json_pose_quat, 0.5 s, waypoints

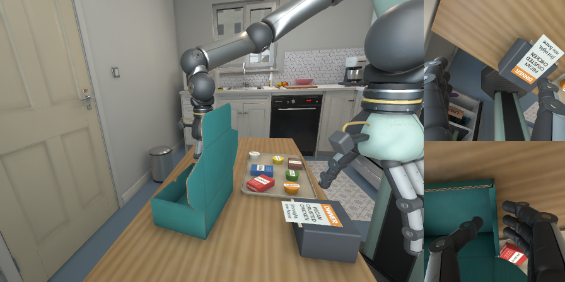R 597 -232 92, 0 -1 -100, -66 -75 1, 29, tips 0 -26 145, 23 20 147, 0 20 147, -23 20 147. L 456 163 158, 0 0 -100, 0 -100 0, 126, tips 0 76 145, 23 -74 147, 0 -74 147, -23 -74 147. Base. Camera 762 340 359, -30 -90 -32, -94 33 -4
{"right": {"position": [0.597, -0.232, 0.092], "rotation": [0.004, 0.936, -0.352, 0.001], "gripper": 0.029, "thumb": [0.000, -0.026, 0.145], "index": [0.023, 0.020, 0.147], "middle": [0.000, 0.020, 0.147], "ring": [-0.023, 0.020, 0.147]}, "left": {"position": [0.456, 0.163, 0.158], "rotation": [0.000, -1.000, 0.000, 0.001], "gripper": 0.126, "thumb": [0.000, 0.076, 0.145], "index": [0.023, -0.074, 0.147], "middle": [0.000, -0.074, 0.147], "ring": [-0.023, -0.074, 0.147]}, "base": [0.000, 0.000, 0.000]}

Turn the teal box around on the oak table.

{"right": {"position": [0.597, -0.232, 0.076], "rotation": [0.004, 0.936, -0.352, 0.002], "gripper": 0.011, "thumb": [0.000, -0.017, 0.145], "index": [0.023, 0.009, 0.147], "middle": [0.000, 0.009, 0.147], "ring": [-0.023, 0.009, 0.147]}}
